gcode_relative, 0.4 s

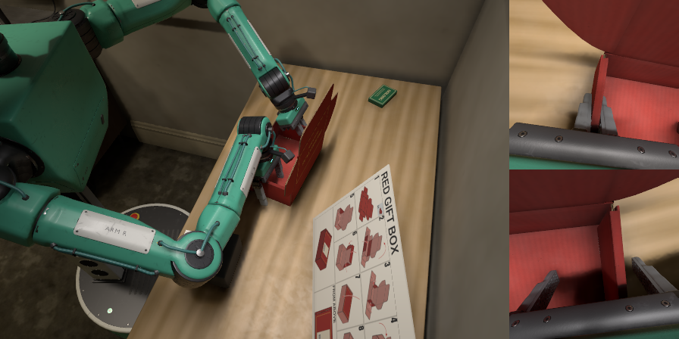R 577 5 25, 18 -23 -96, -39 -91 14, 108. L 687 191 41, 46 -22 -86, -44 -90 0, 8. Base. Camera 618 -582 905, -9 59 -80, 100 3 -8

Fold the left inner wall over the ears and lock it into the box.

T1 G91 G1 X0.2 Y-0.4 Z-0.2 A0.0 B0.0 C0.0 S110.0
T2 G91 G1 X0.0 Y0.8 Z-0.1 A0.0 B0.0 C0.0 S23.3
M100 (base) -0.3 -0.1 0.0
